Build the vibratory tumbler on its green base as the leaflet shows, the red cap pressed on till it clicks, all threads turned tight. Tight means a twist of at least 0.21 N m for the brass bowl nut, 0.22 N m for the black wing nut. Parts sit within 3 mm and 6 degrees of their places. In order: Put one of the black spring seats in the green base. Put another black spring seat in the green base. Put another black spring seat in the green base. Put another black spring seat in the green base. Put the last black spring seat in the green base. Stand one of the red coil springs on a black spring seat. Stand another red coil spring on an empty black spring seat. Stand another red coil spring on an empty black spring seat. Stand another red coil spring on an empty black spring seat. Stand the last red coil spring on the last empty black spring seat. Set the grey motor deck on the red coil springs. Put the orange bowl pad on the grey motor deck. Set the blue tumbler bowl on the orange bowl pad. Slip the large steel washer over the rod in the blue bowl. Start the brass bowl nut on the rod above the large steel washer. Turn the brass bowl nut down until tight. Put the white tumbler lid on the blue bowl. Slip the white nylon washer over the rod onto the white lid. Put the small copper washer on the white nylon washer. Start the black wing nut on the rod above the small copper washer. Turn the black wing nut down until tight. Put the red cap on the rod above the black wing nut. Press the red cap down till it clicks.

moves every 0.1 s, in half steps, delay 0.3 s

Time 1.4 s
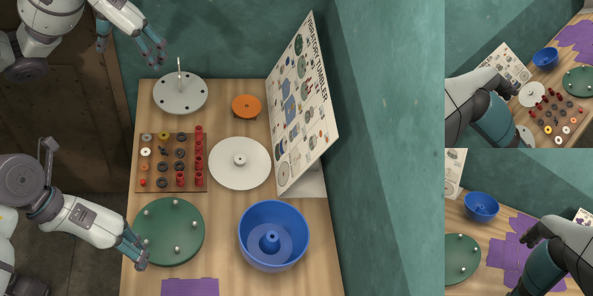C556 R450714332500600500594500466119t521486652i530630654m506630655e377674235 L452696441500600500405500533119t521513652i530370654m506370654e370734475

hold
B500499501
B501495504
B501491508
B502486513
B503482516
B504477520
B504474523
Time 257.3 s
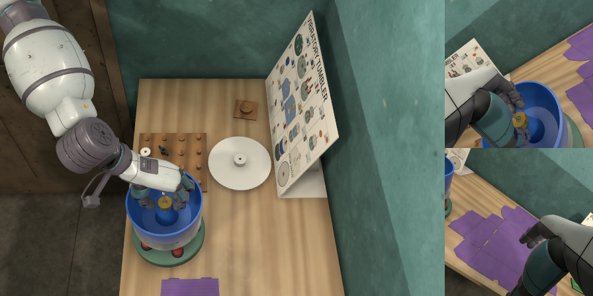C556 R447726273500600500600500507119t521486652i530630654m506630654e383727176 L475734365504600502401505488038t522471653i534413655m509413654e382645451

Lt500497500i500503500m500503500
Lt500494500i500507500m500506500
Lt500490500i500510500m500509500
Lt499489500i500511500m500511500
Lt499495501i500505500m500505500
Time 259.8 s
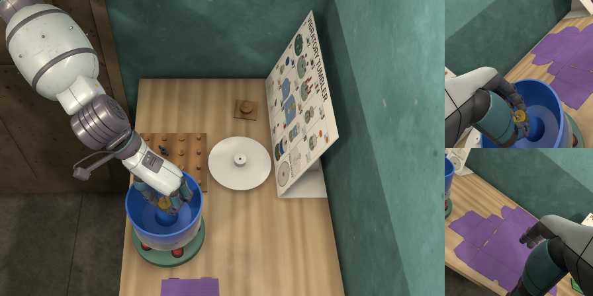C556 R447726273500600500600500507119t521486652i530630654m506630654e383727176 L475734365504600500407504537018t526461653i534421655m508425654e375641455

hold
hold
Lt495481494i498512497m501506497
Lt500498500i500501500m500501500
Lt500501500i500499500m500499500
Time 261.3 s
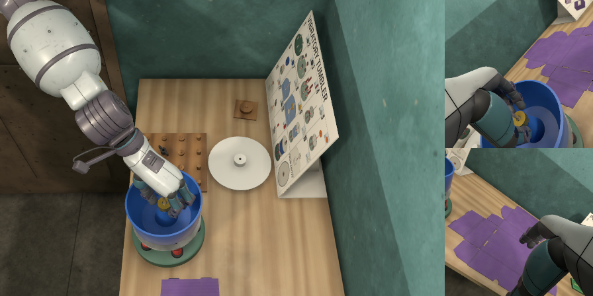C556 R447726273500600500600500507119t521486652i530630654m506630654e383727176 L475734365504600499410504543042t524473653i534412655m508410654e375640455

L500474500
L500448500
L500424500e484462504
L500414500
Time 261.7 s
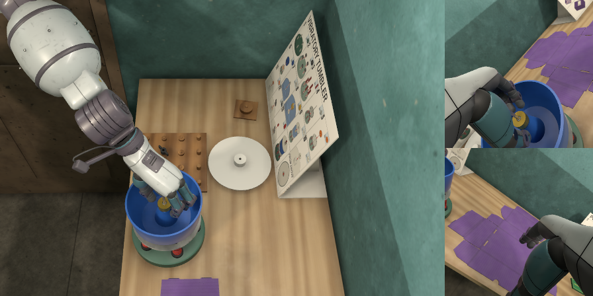C556 R447726273500600500600500507119t521486652i530630654m506630654e383727176 L474731365504600499410504543044t522474653i533410655m509410654e374640456

L500416500
L508444509
L523478526499504502500
L541514544499506502500e507502496
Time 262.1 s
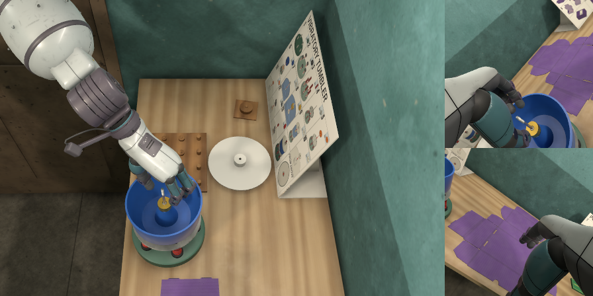C556 R447726273500600500600500507119t521486652i530630654m506630654e383726176 L474715365504600499410504542043t522474653i533410655m509410654e370633457

L555540561500506500500e512510495
L561554567502508501500
L562556569502508501500
L561562569500508500500
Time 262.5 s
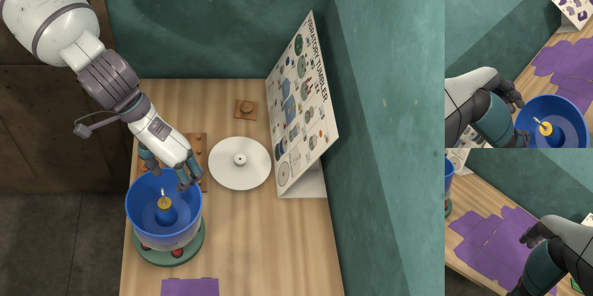C556 R447726273500600500600500507119t521486652i530630654m506630654e383727176 L482716373503600499411503546043t521474653i533410655m509410654e371633456

L557566566500508500500
L556570563502508501500
L557572561502508499500e532546483
L556574563501506498500e533550481
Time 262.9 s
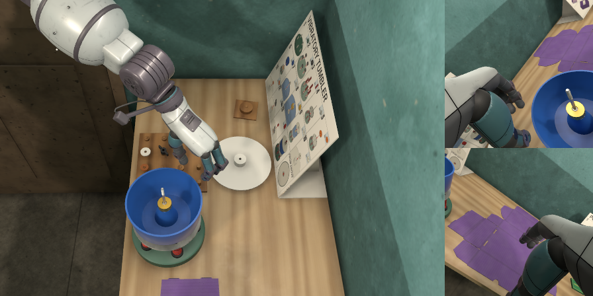C556 R447726273500600500600500507119t521486652i530630654m506630654e384727176 L495728388502600499414502551043t521474653i533410655m509410654e377641454

L554572563500506500500e534556477
L552572562502508501500e537564474
L553570560502508499500e539566468
L550568555502506499500e538564466
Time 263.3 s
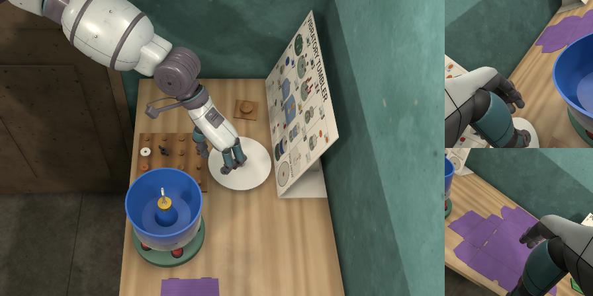C556 R447726273500600500600500507119t521486652i530630654m506630654e383727176 L506744401501600500417501556043t521474653i533410655m509410654e384652450

L547556550502506499500e534556462
L534552540e531550466
L525544528502502499500e523540472
L516538517501502498500e518530476
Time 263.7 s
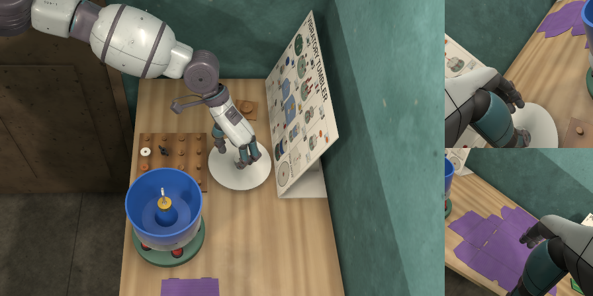C556 R447726273500600500600500507119t521486652i530630654m506630654e383727176 L517758413501600500420500561043t521474653i533410655m509410654e393666442

L506530506
L503516503
L500508500
hold
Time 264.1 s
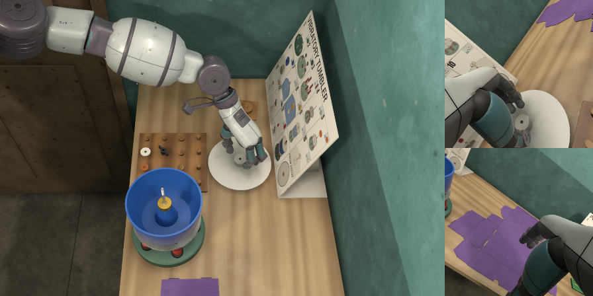C556 R447726273500600500600500507119t521486652i530630654m506630654e383727176 L521766417501600500421501562043t521474653i533410655m509410654e397673437

hold
hold
hold
hold
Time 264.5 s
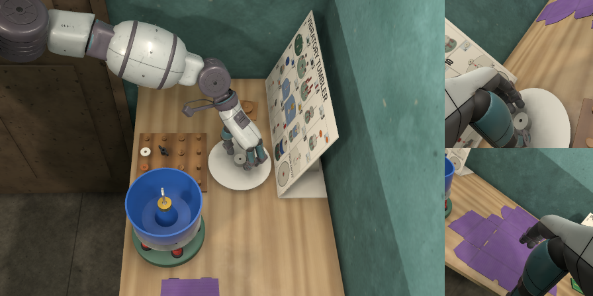C556 R447726273500600500600500507119t521486652i530630654m506630654e383727176 L521767417501600500421501562043t521474653i533410655m509410654e397673437

L502500501
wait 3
L499506504502500501500
L501512504
L501514502
L502510501
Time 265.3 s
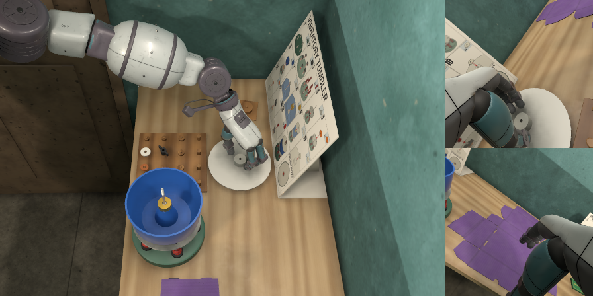C556 R447726273500600500600500507119t521486652i530630654m506630654e383727176 L521767418501600501421501562043t521474653i533410655m509410654e397674436

L500506500
hold
hold
hold
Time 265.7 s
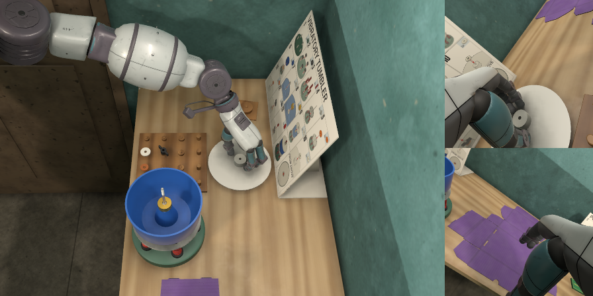C556 R447726273500600500600500507119t521486652i530630654m506630654e383727176 L521770418501600501421500562043t521474653i533410655m509410654e398675436

Lt500497500i500504500m500503500
Lt500493500i500508500m500507500
Lt500490500i500511500m500510500
Lt500489500i500511500m500511500
Lt500490500i500503500m500506500
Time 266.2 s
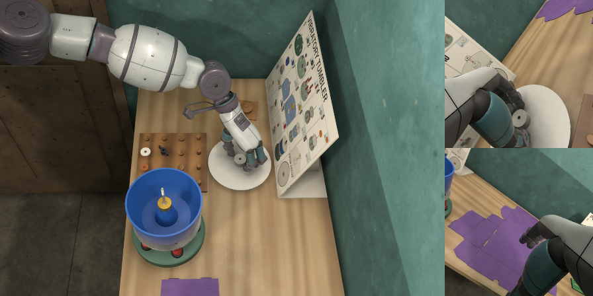C556 R447726273500600500600500507119t521486652i530630654m506630654e383727176 L521770418501600501421500562037t522471653i533414655m509413654e398675436

Lt500495498i499504498m500500499
Lt501488496i499506497m500503497
Lt501485495i499509497m500505497
L500496500t502486496
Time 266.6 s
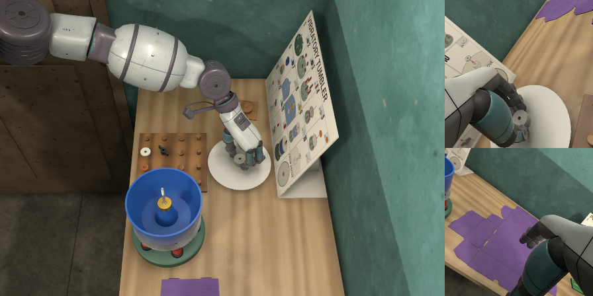C556 R447726273500600500600500507119t521486652i530630654m506630654e383727176 L521770418501600501421500562026t521466654i534419655m509419655e398675436

L500492500t502485496i499510498m499507498
L500484500
L500472500
L495454494
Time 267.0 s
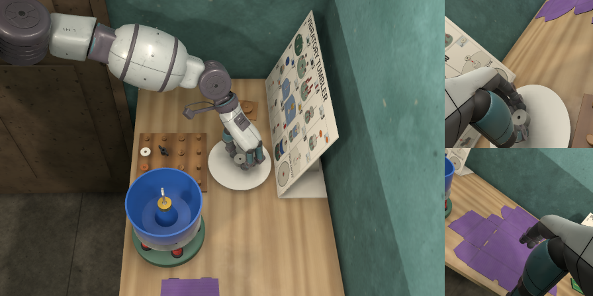C556 R447726273500600500600500507119t521486652i530630654m506630654e383727176 L521769418501600501421500562025t521464653i534419655m509419654e397675436

L486436485t502484496i498511497
L475420472t502481495i498512497m500508497e472438535
L464408462t502479494i498513496m500509497e467428540
L458402454t503478493e463428539
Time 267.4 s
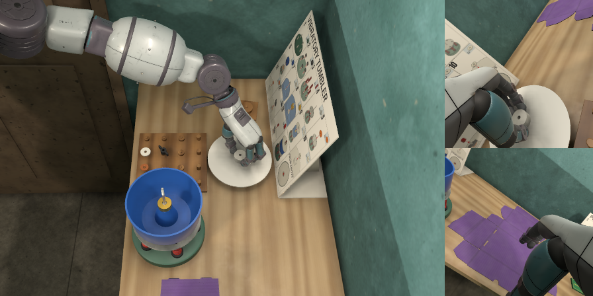C556 R447726273500600500600500507119t521486652i530630654m506630654e383727176 L520761417501600501421500562024t521465653i534420655m508420654e395669440

L456402451e462434534
L458402452i498513496e464438529
L458402452e468444524
L455406449e466446521
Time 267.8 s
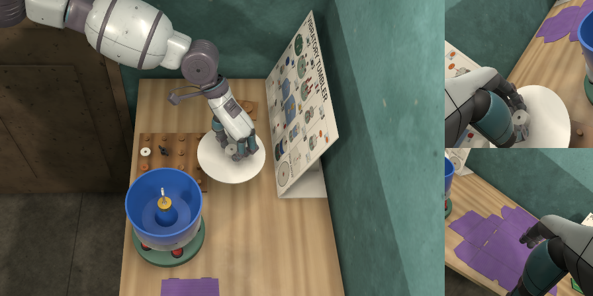C556 R447726273500600500600500507119t521486652i530630654m506630654e383727176 L512741407502600502421500562024t521464653i534420655m509420654e387654448

L450408443e469452518
L445418439e468452515
L441426432
L434440428
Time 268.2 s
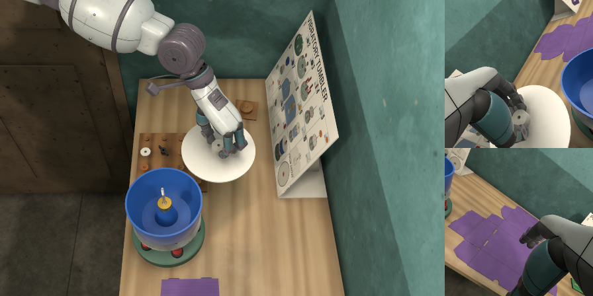C556 R447726273500600500600500507119t521486652i530630654m506630654e383727176 L502721397502600502421500562023t521464653i534420655m509420654e379642453

L430456422
L433470425e481476507
L438486429e489480503
L447498440e491488503
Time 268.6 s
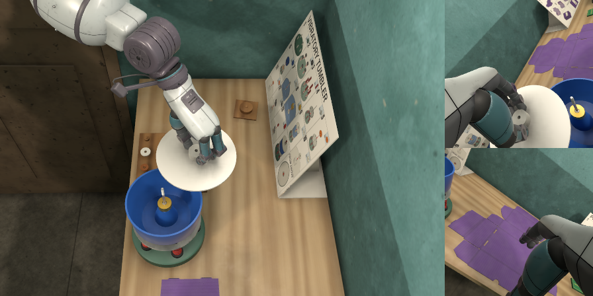C556 R447726273500600500600500507119t521486652i530630654m506630654e383727176 L488708381502600502421500562023t521464653i535420655m509420654e372635456

L456500451e496492501
L469504465e501494498
L481514480
L492516491
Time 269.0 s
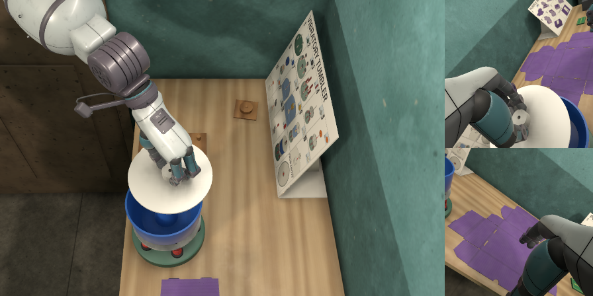C556 R447725273500600500600500507119t521486652i530630654m506630654e383727176 L477706368502600502421500562023t521464653i535420655m509420654e370632456

hold
hold
hold
L500506500496500499500
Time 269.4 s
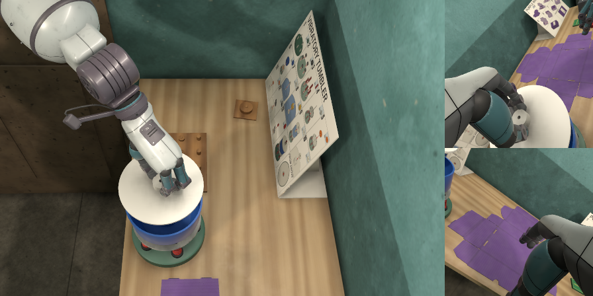C556 R447726273500600500600500507119t521486652i530630654m506630654e383727176 L474709365501600502421500562023t521464653i535420655m509420654e371632456

L500514500494500498500
L499520502
L499522502498500499500
L500530500
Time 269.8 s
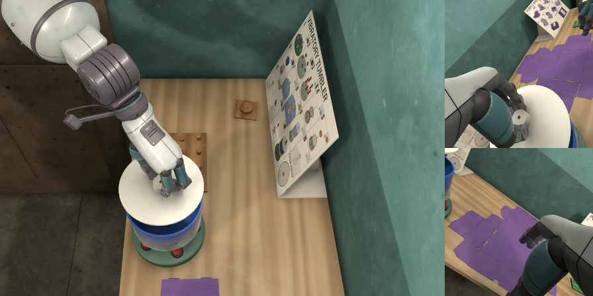C556 R447726273500600500600500507119t521486652i530630654m506630654e383727176 L474710365502600499421502562023t521464653i535420655m509420654e370633457

L500540500e507510498
L500548500t504478493i497514495m500509496e509512497
L500544500e507510498
L500536500
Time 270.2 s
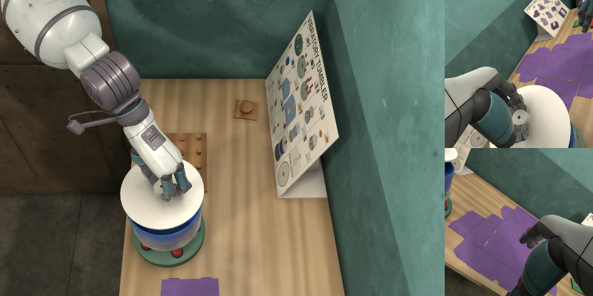C556 R447726273500600500600500507119t521486652i530630654m506630654e383727176 L474717365502600499421502562023t521464653i535420655m509420654e371636457

L500524500
hold
hold
hold
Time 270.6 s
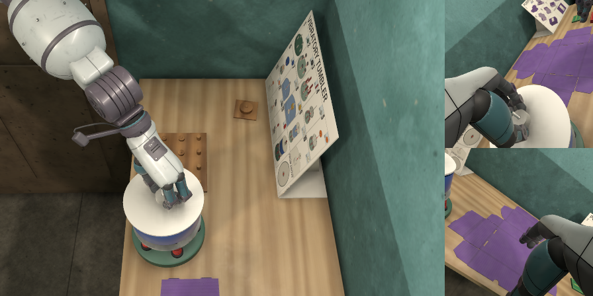C556 R447726273500600500600500507119t521486652i530630654m506630654e383727176 L475725365502600499421502562024t522465653i534420655m509421654e373638456

L500500500
L500502500t502483496i498511497m500506498
Lt501494499i499504499m500502499
Lt500501500i500499500m500499500
hold
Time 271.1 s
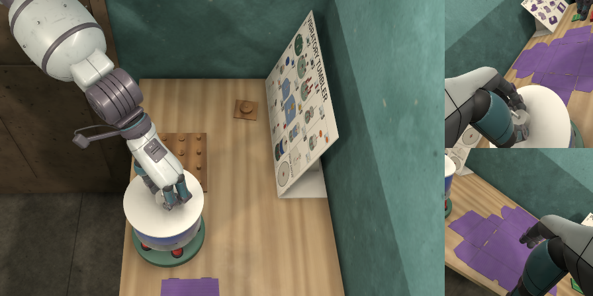C556 R447726273500600500600500507119t521486652i530630654m506630654e383727176 L475725365502600499421503562026t522466653i534419655m509420654e373638456

Lt500501500i500499500m500499500
hold
Lt500503500i500497500m500497500
Lt500506500i500493500m500493500
Lt500507500
Lt500506500i500497500
L500496500t500504500
L500482500
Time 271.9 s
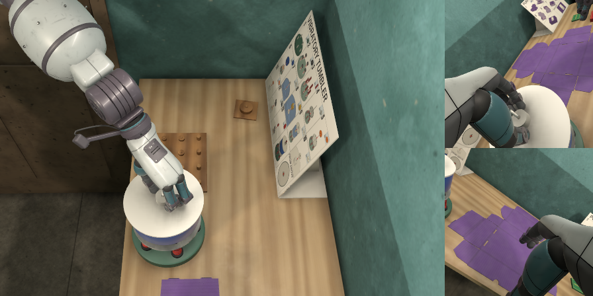C556 R447726273500600500600500507119t521486652i530630654m506630654e383727176 L475725365502600499421503562038t522471653i534412655m509413654e373638456

L500466500t500499500
L500452500t500498500
L500448500t500497500
L500458500e496482499
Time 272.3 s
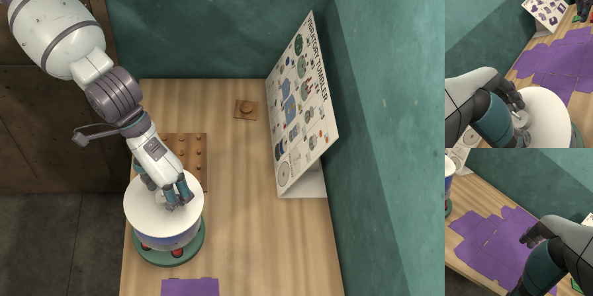C556 R447726273500600500600500507119t521486652i530630654m506630654e383727176 L475722365502600499421503562042t521475653i534412655m509412654e372637457

L500472500
L500486500
hold
L500502500500500500500
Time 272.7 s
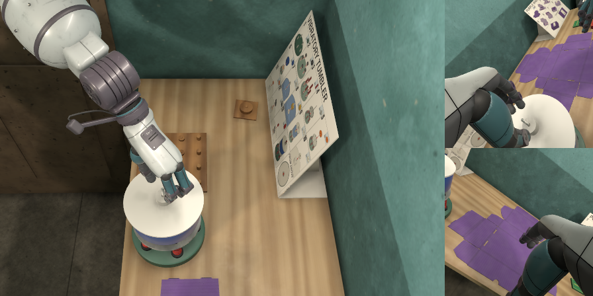C556 R447726273500600500600500507119t521486652i530630654m506630654e384727176 L474713365502600499421503562040t522472653i534412655m509412654e370634457

hold
hold
Lt500505501i499494501m500505498
Lt500517502i496480502m498520485
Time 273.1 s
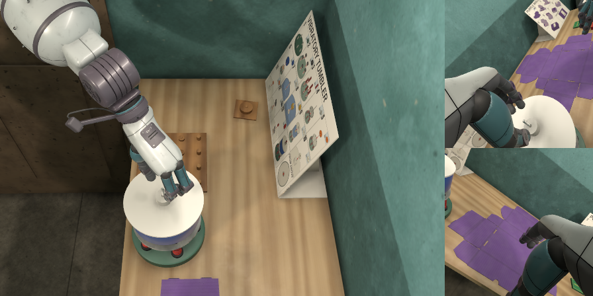C556 R447726273500600500600500507119t521486652i530630654m506630654e384727176 L475712365502600498421503562040t522472653i534412655m509412654e370634457

Lt499531501i491467500m498529464
Lt500535498i492467497m500527447
Lt500526497i492478496m501515460
hold
Lm501501493
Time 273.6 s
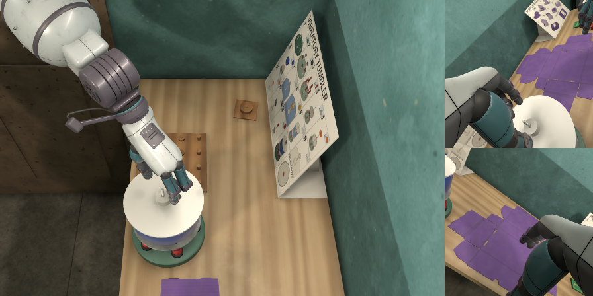C556 R447726273500600500600500507119t521486652i530630654m506630654e384727176 L475712365502600498421503562062t521494655i528385657m507438628e370634457

Lm500499495
hold
L499500502t500494501i499502500
L495500515t500491501i499505501
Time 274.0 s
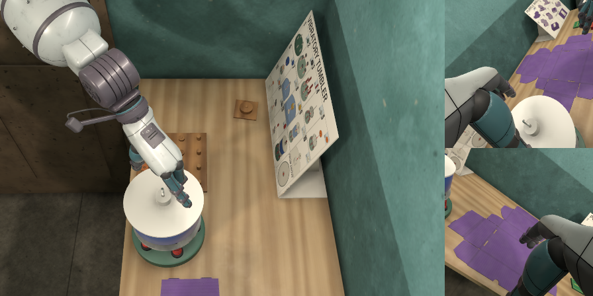C556 R447726273500600500600500507119t521486652i530630654m506630654e384727176 L475712365502600498421503562083t521513652i522372653m509447596e370634457

L489502534500502500500t500488501i499507501
L481508563t500489500i500506499
L474516586499504498500t500489500i500506498e433524534
L470526599499504498500t500489500i500505498e424528535
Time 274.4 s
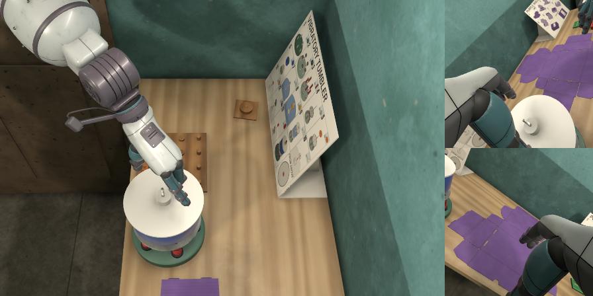C556 R447726273500600500600500507119t521486652i530630654m506630654e384727176 L474712367502600499422503562073t521506653i522380656m508446593e367635459

L470534599501504498500t500490499i500505499e428528530
L470542598500504500500t501490494i500507500
L473540594500504500500t502489486i500510496
L475560582500504500500t502489482i501511490
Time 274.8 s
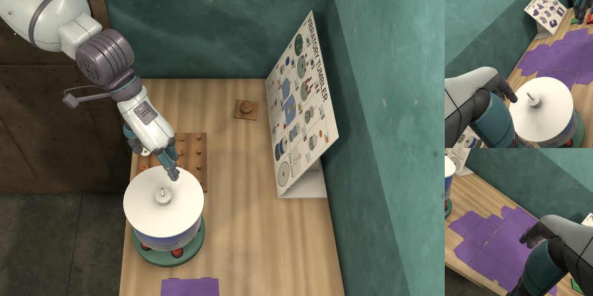C556 R447726273500600500600500507119t521486652i530630654m506630654e383727176 L468716386504600498423504564055t521493653i521388654m508446593e352641466

L480578567i502510486
L482590557500502500500t501494493i503509485
L486594554t500493498i502509491e491520503
L486592552500502500500i501503495e498518501
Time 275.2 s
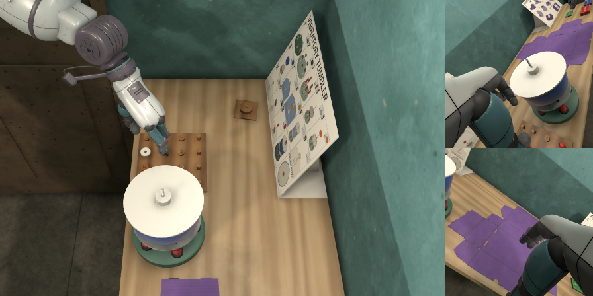C556 R447726273500600500600500507119t521486652i530630654m506630654e383726176 L463728404505600498425505566034t524478637i522402647m508446593e342648469

L485588550t500499500i500503499e498520501
L486578546501502498500i500503500
L486572540t500501500
L491558531i500501500
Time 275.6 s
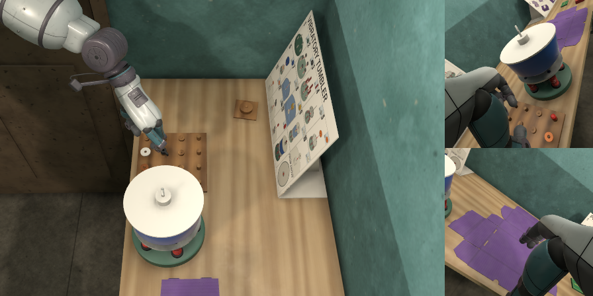C556 R447726273500600500600500507119t521486652i530630654m506630654e384727176 L459747416504600497426505567022t524471634i525410635m508446593e340653470

L493548523t500496499i500503499m500500498
L496536513t500499500i500501500m500500499
L498526506t500498499i500502499
L499512502t500499500i500499500m500500501
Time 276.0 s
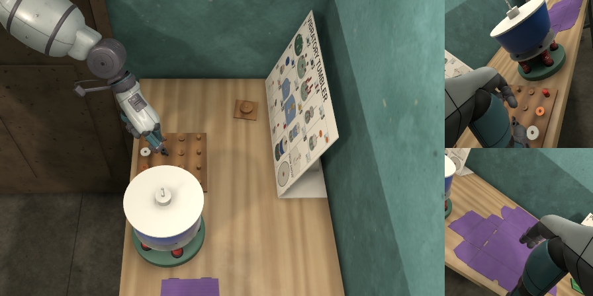C556 R447725273500600500600500507119t521486652i530630654m506630654e384727176 L457762424505600497427505568022t524472634i525413636m508446593e341657470

hold
hold
Lt500501500
L500502500
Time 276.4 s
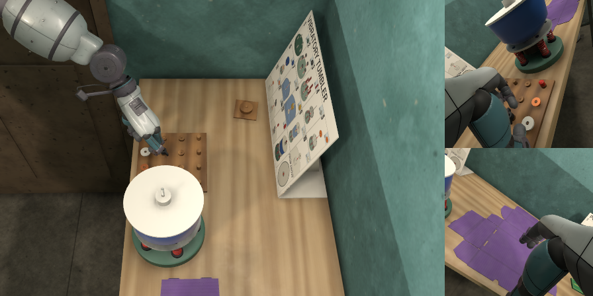C556 R447726273500600500600500507119t521486652i530630654m506630654e384727176 L456766425505600498427505568019t524469633i525414635m508446593e341658470

L502510499502502501500
L502522499501502502500
L501528498e518504495
L500530500e514504496
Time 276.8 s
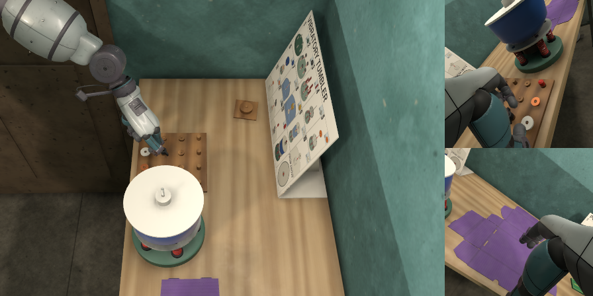C556 R447726273500600500600500507119t521486652i530630654m506630654e384727176 L456767425505600498427505568020t524470633i525414635m508446593e342658469

L500524500e509506497
L500520500e509506497
L500510500
hold
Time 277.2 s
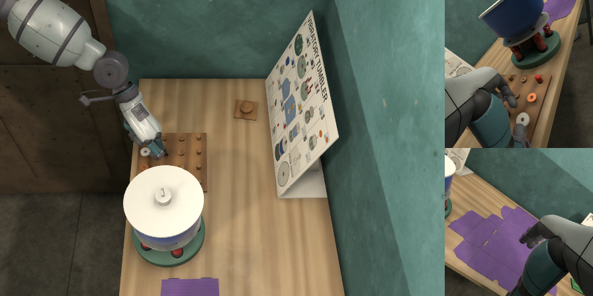C556 R447726273500600500600500507119t521486652i530630654m506630654e383727176 L457773425504600498427504569020t524470633i525414635m508446593e345660468

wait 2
Lt500497500i500503500
Lt500495500i500505500
hold
Li501505500
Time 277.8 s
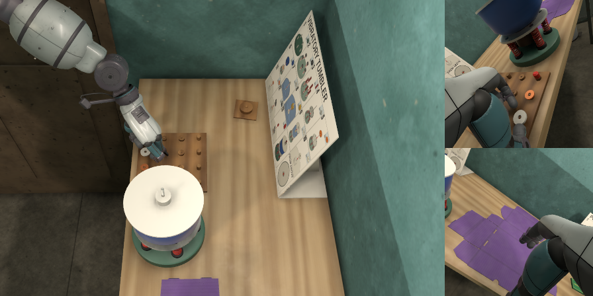C556 R447726273500600500600500507119t521486652i530630654m506630654e383727176 L457774425504600498427504569020t524470633i525414635m508446593e346660468

Li501505500
Lt500499500i501505500
Lt500498500i500505500
Lt500497500i500505500
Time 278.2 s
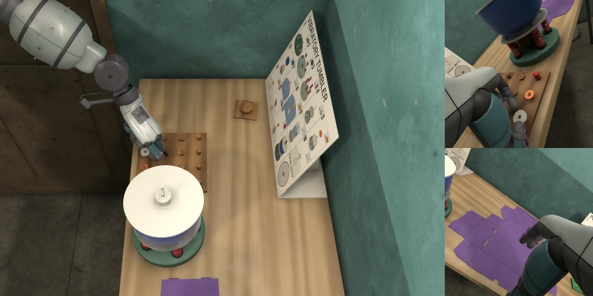C556 R447726273500600500600500507119t521486652i530630654m506630654e383727176 L457774425504600498427504569012t524465633i526420635m508446593e346660468

Lt500500499i500501500
Lt500498498i500502498m500500497
L500500500m500501496
L500496500t500496499i500504498
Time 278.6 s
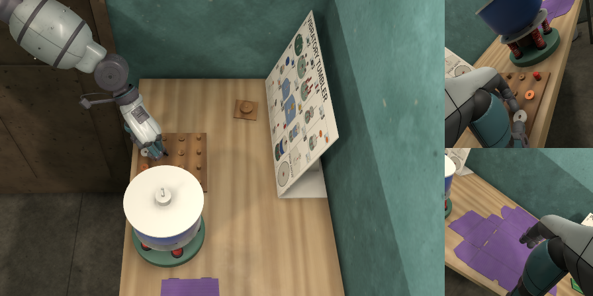C556 R447726273500600500600500507119t521486652i530630654m506630654e383727176 L457774425504600498427504569009t524464634i526424636m508446593e346660468

L500486500i501504499m500500496
L500474500m501500496
L502458492m501500496
L508442480m500500496
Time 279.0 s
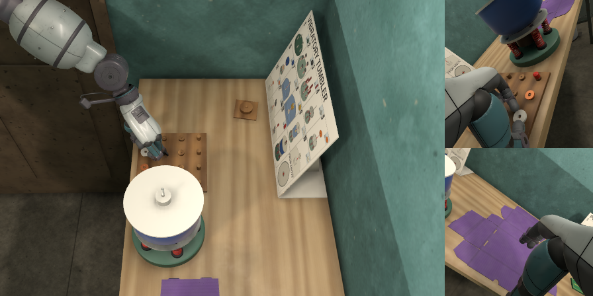C556 R447726273500600500600500507119t521486652i530630654m506630654e383727176 L457773425504600498427504569009t524464633i526423635m508446589e345660468

L514428462
L519416445m500499497e502470501
L522410434e509466499
L524408430e518468495
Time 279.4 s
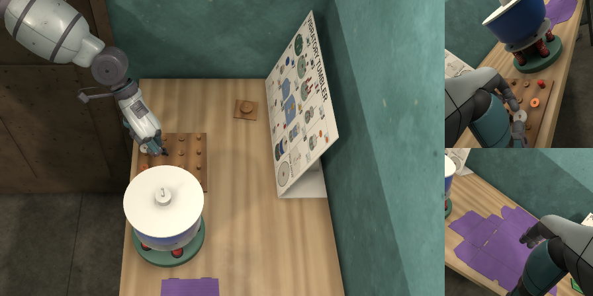C556 R447726273500600500600500507119t521486652i530630654m506630654e383727176 L458763422504600498427504569009t524464633i527423636m509446584e343656469

L523410432e521472494
L520412433e523470492
L522414427498500499500e526468491
L526422420e540466485
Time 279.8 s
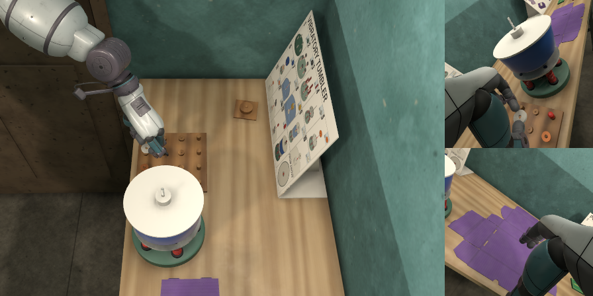C556 R447726273500600500600500507119t521486652i530630654m506630654e383727176 L462744408504600499427504569009t524464633i527423636m509445582e346650468

L529434413e552468480
L530444409e560466474
L529450411e561466471
L529450419e554468473
